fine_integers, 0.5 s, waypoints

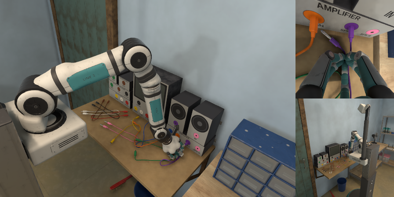R 596 -287 16, 51 -27 -82, -67 -72 -18, 6, tips 0 -12 144, 10 -4 143, 6 8 143, -6 9 143, -10 -3 143. Base. Camera -96 -623 853, 63 55 -55, 69 -72 7
59559,-28659,1568,27127,-11491,9239,624,0,-1203,14408,1004,-359,14321,638,837,14349,-628,879,14312,-970,-348,14332,0,0,0

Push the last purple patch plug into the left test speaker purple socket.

59557,-28665,1564,27124,-11493,9248,201,0,-917,14295,596,-206,14175,277,432,14120,-356,535,14171,-532,-169,14150,9,1,2
